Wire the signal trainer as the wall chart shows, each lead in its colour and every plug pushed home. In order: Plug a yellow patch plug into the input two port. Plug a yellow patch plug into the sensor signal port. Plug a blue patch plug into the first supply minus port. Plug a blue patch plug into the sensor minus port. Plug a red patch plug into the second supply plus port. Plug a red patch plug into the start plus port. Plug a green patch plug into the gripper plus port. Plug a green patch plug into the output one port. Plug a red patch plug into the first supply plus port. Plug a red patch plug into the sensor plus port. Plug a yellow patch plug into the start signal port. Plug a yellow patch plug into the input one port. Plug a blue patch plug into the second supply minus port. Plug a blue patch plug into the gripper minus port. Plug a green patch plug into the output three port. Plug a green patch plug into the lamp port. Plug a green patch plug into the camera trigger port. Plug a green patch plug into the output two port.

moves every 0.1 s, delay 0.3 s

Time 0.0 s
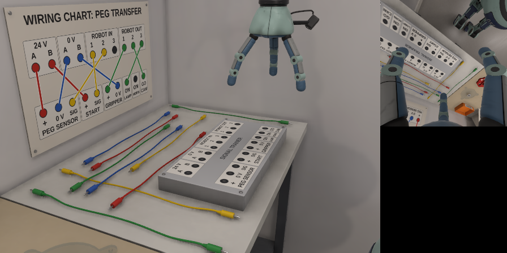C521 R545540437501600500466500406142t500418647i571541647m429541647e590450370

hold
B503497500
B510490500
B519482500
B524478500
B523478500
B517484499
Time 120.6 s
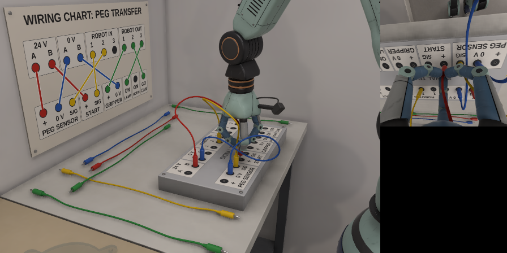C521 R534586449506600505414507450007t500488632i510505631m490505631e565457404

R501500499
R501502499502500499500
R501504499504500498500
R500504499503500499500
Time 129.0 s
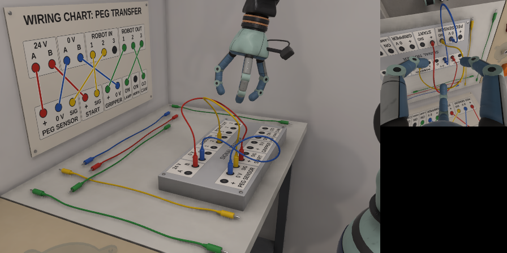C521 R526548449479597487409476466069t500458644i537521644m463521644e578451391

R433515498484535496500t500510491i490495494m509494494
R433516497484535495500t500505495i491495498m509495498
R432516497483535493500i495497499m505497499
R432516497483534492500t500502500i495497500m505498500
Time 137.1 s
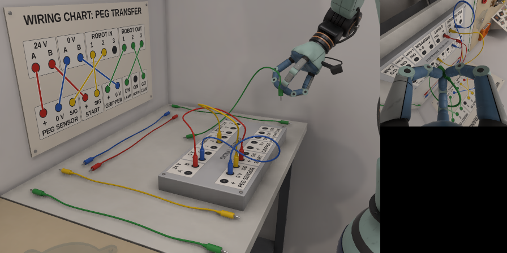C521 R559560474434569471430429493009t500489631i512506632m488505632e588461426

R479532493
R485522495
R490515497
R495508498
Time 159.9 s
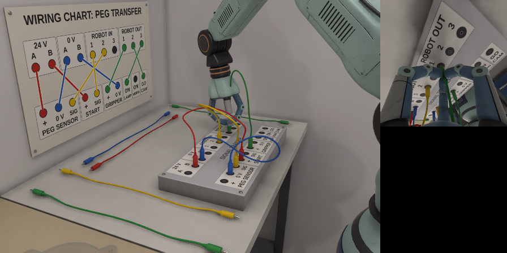C521 R531589496520597490587478456008t500488631i510505631m489506631e553482438

R500509499t500512491i485491487m517491486
R501510500t500512491i484491487m517490486
R501510500
R500509500
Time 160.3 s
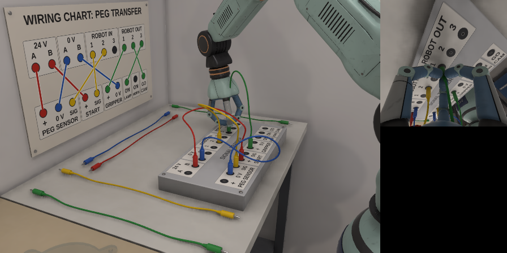C521 R530590496520598490587478456007t500489630i510505630m489507630e553483438

hold
hold
R501504500
R501500500t500509494i487493490m514492490
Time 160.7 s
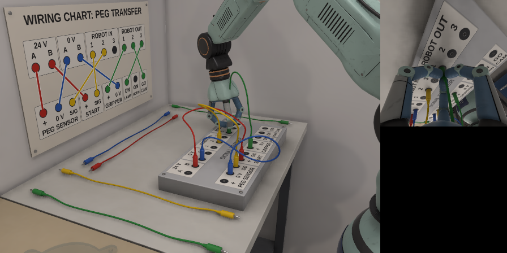C521 R531591496520598490587478456008t500489630i510506630m489507630e553483439

R501499500t500503498i495497497m505497497
R500497500t500499500i501501500m500501500
R500488500t500497499i503502500m498502500
R500476500t500500499i500501499m500500499
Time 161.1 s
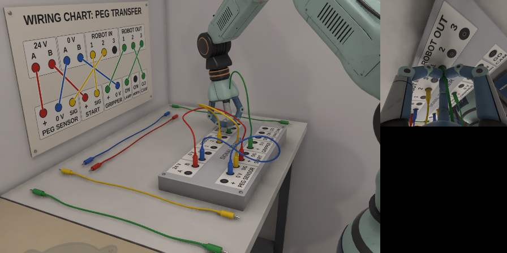C521 R531591496520597490587478456007t500489630i510505630m489506631e553483438

R500461500t500493501i506504501m494503501
R500449500t500492502i506504502m493504502
R500441500t500481504i517510504m483510505
R498437499499499500500t500481510i521512514m476514515
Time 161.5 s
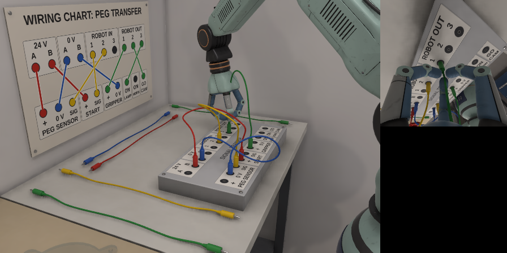C521 R531583496520597490587478456011t500487630i511507630m488507630e554481437

R489438495499495504500t500477514i519511513
R477446491499489509500t500490508i506503501m497501498
R460470485499485512500t500497501i502501499m501499498
R446497480499484514500t500503497i497498494m505497494
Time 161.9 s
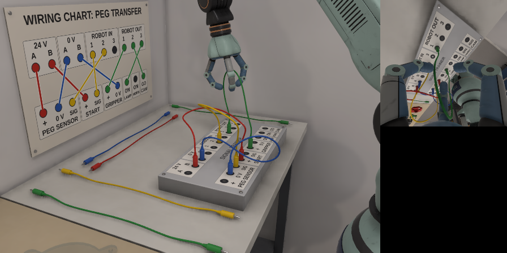C521 R530557495519598490588479457053t500467638i529517640m468519641e558473430

R441515478498483515500t500508492i497498494m504498494
R442524479498482515500t500513490i491495492m509495492
R443527479499483516500t500510492i490494495m510494495
R443528479499483516500i490494498m509495498
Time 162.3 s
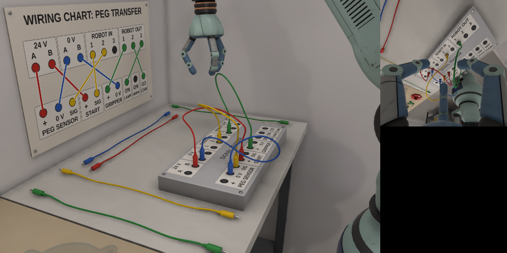C521 R510547488502600491598496479059t500462642i532519639m468518639e558469424

R444528479499483516500t500502499i495497499m505497499
R443528480499483516500t500502500i496498500m504498500
R443528480499483516500t500503500
R443529479499483517500t500504500i498499500m502499500
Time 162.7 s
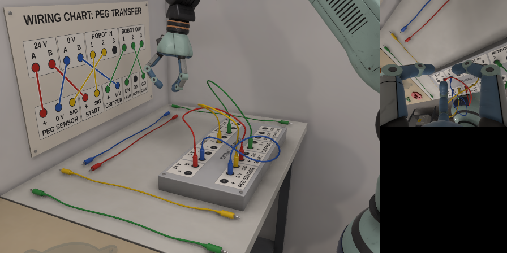C521 R485559478483598487598518505035t500473633i521512633m478512633e551473424

R445532479499483517500t500504500
R447536480499483516500
R453542482499484515500
R462546484499486514500
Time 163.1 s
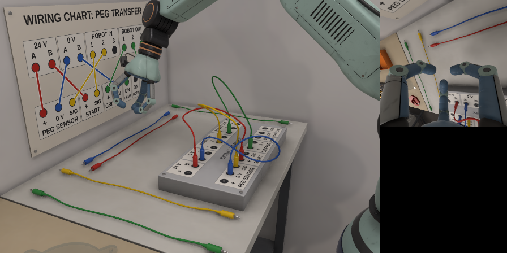C521 R459570469465591478587540530028t500477633i519511633m481511633e541482426

R474543488499492509500
R484536492
R491526495500500502500
R495518496
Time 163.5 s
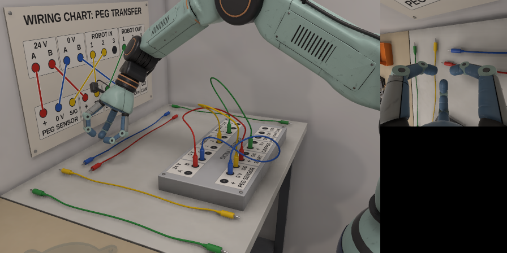C521 R439590460454582467568557547027t500478633i519511633m481511633e529501431

R498510498
R499505499
hold
hold
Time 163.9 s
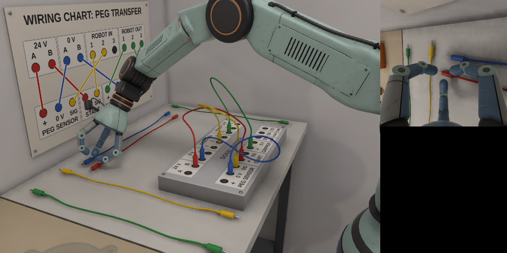C521 R436598458453582467567558547027t500478633i518511633m481511633e526506432

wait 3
R503503497500500499500
R506507494
R504510495
R501512498
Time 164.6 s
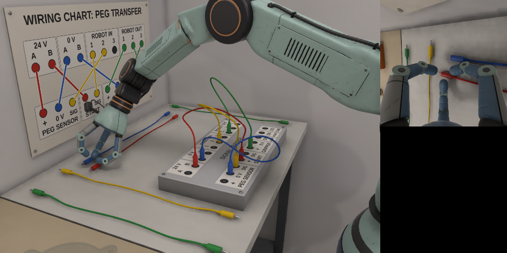C521 R436599458453582467567558547027t500478633i518511633m481511633e526507432

R500510500
R500507501
hold
Rt500505500i495498501m505499501
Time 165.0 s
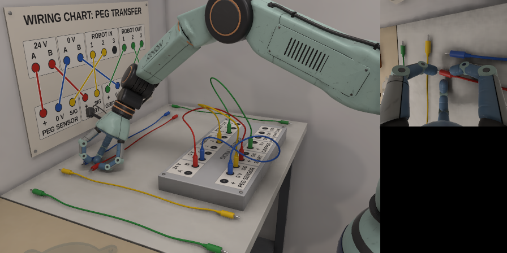C521 R438603456453582467567557547026t500478633i518511633m482510633e525507431

Rt500501500i499501500m501502500
Rt500503498i495499498m506499498
Rt500506496i491496494m510497494
Rt500508495i488495493m512495493
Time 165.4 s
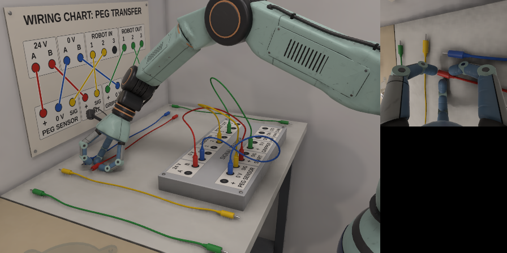C521 R438604457454582467567557547022t500481633i517508633m482508633e525507432

Rt500506497i491496495m509497495
Ri492498496m508498496
Rt500502500m509498496
Rt500501501i491498496
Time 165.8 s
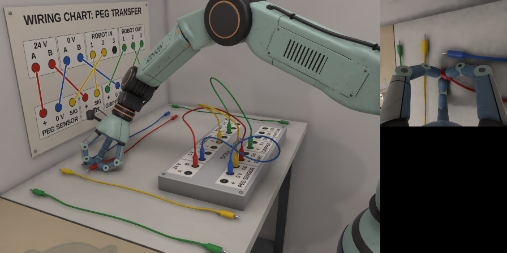C521 R438604457454582467567557547011t500486629i512505629m487505629e525508432

R499498499m509498495
R500493500i491499495
R502486502m510498494
R505481504i491499494
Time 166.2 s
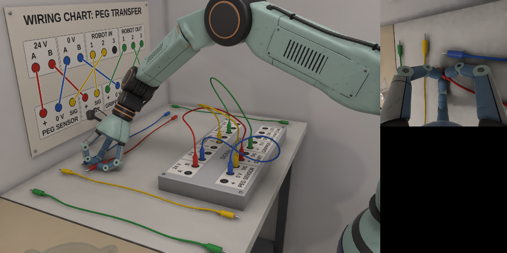C521 R438604457454582467567557547010t500488628i512504630m487505630e525508432

R506477504
R505478503
R503486502m510498493
R501496500
